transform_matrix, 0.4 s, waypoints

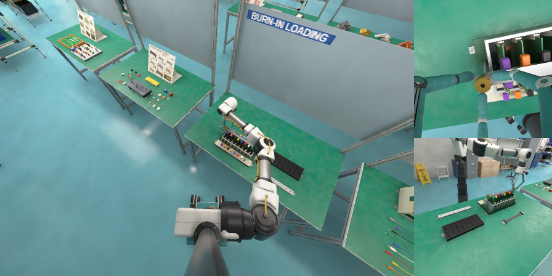R 709 -137 169, 0 0 -100, -97 -24 0, 33, tips 0 -23 200, 20 11 199, -20 11 199. Base. Camera 44 -4 1197, 47 2 -88, 3 -100 0
matrix: 0.237 -0.971 0.004 0.709 -0.971 -0.237 0.001 -0.137 0.000 -0.004 -1.000 0.169; gripper: 0.033; thumb: 0.000 -0.023 0.200; index: 0.020 0.011 0.199; middle: -0.020 0.011 0.199
base: 0.000 0.000 0.000

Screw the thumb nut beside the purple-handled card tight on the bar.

matrix: 0.243 -0.970 0.005 0.708 -0.970 -0.243 0.002 -0.137 -0.001 -0.006 -1.000 0.170; gripper: 0.024; thumb: 0.000 -0.017 0.200; index: 0.016 0.009 0.199; middle: -0.015 0.009 0.199
